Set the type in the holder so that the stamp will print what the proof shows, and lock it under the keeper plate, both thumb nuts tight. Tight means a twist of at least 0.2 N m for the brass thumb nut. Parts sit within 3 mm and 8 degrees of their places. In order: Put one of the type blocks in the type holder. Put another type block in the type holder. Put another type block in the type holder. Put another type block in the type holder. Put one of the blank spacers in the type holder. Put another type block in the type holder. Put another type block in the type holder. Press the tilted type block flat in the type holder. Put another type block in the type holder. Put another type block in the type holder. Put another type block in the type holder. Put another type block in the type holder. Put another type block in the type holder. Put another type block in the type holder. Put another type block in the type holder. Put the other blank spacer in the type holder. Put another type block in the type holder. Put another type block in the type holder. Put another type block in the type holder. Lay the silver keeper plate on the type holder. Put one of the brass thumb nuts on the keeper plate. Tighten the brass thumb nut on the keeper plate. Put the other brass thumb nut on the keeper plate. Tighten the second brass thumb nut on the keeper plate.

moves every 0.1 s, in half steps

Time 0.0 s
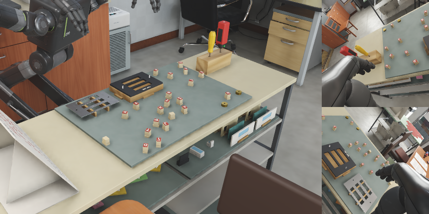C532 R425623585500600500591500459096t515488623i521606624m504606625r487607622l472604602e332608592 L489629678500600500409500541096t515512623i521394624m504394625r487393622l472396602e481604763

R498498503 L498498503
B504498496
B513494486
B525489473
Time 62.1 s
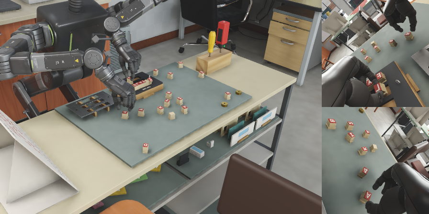C532 R477683543501600500598499481015t515526624i515568625m507544574r490540566l478539559e375638534 L478677595510599490431515570005t515468623i515439625m506455564r490458556l478459551e512601662

R502498504 L502498504
R501498505 L504498505
R501498505
L501498503
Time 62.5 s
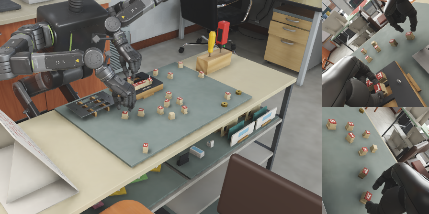C532 R477683543501600500598499481015t515526624i515568625m507544574r490540566l478539559e375638534 L479677595510599490431515570005t515468623i516439625m506455564r490458556l478459551e513601663

hold
hold
L500500500
L497504498500498500500
L495506497498496499500
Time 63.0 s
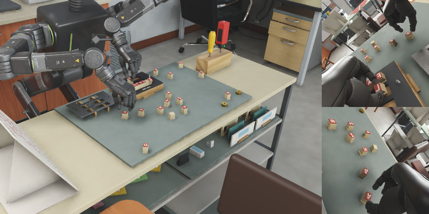C532 R477683543501600500598499481015t515526624i515568625m507544574r490540566l478539559e375638534 L478678594510599490430515570005t515468623i515439625m506455564r490458556l478459551e512601662

L495506497498496499500
L496506500
L498506503
L500502504501500503500e499498502
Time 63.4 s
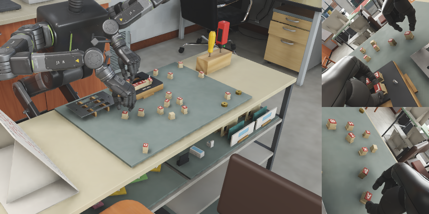C532 R477683543501600500598499481015t515526624i515568625m507544574r490540566l478539559e375638534 L477680594511599490429515569005t515468623i515439625m506455564r490458556l478459551e511602660

L499500502506500506500
L502500497513500513500
L503502495516500517500
L503502495512500512500
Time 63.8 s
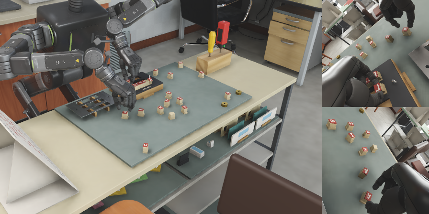C532 R477683543501600500598499481015t515526624i515568625m507544574r490540566l478539559e375638534 L478680593502600498428503569005t515468623i515439625m506455564r490458556l478459551e513602661

L499500497506500506500
hold
L499498502
hold
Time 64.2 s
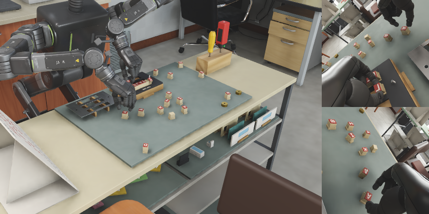C532 R477683543501600500598499481015t515526624i515568625m507544574r490540566l478539559e375638534 L478681593501600499428501569005t515468623i515439625m506455564r490458556l478459551e513603661

hold
L501500503t501492498i501509498r500499500
Lt500499500i500501500r500499500
Lt500501500i500499500r500501500
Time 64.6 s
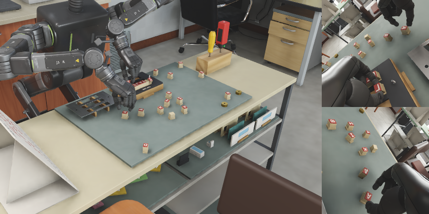C532 R477683543501600500598499481015t515526624i515568625m507544574r490540566l478539559e375638534 L478681593501600499428501569007t515469624i515438626m506455564r490457556l478459551e513603661

L498498503t500501500r500501500
Lt500502500i500498500
Lt500502500i500498500
L498490503t500502500i500498500
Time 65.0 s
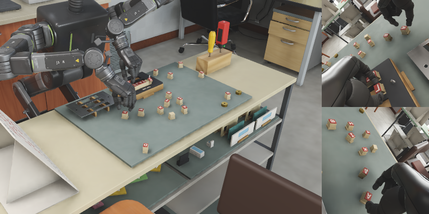C532 R477683543501600500598499481015t515526624i515568625m507544574r490540566l478539559e375638534 L477681593501600499428501569010t514471624i515435625m506455564r490458556l478459551e513603661

L497482505i500498500m500500502r500501502l500501501
L500466504t501502500i500498500m500501505r500501506l501502505
L503458507500498500500i500498500m500501504r500501505l500501504
L519470523500490500500t501502501m500502505l500501503
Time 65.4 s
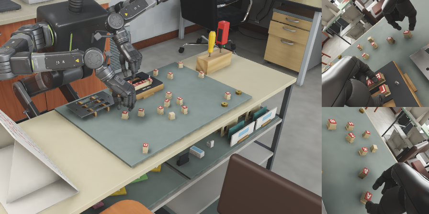C532 R477683543501600500598499481015t515526624i515568625m507544574r490540566l478539559e375638534 L478674594501600499427501569013t515473624i515433625m506456568r491460561l478460555e513601663

L536488545500482500500m500502504r500500502l500500502e514492542
L561500572500470500500m500501504e524494564
L578498592500462500500r500500502l501500502e529500583
L587498602500456500500m500499502r500500502e532508597
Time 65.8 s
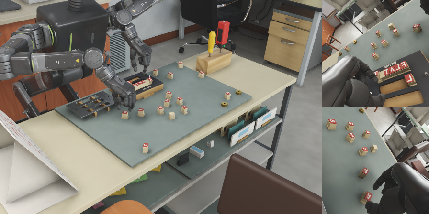C532 R477683543501600500598499481015t515526624i515568625m507544574r490540566l478539559e375638534 L490674609501600499414501551014t515474625i515432625m506458572r491460563l479461557e517600676

L588498605502454501500l500500502e531514603
L590498606502454501500r499500502l500500502e528522608
L590500606501454498500m500499502e526530612
L590512606501454498500e521542609
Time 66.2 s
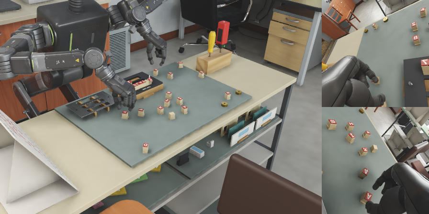C532 R477683544501600500598499481015t515526624i515568625m507544574r490540566l478539559e375638534 L508675630501600499402501522014t515474625i515432625m506457574r490460565l479461559e523604698

L590522606501454498500r500500501e524572606
L590530606502454501500
L589532604503454499500
L582524597501458498500
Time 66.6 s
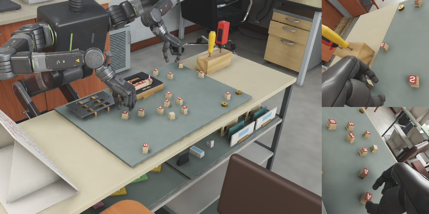C532 R477683544501600500598499481015t515526624i515568625m507544574r490540566l478539559e375638534 L526681651500600500400500490014t515474625i515432625m506457574r490460566l479461559e525620721

L568512581501464498500
L551506562501474498500
L534504540503482499500
L516502519
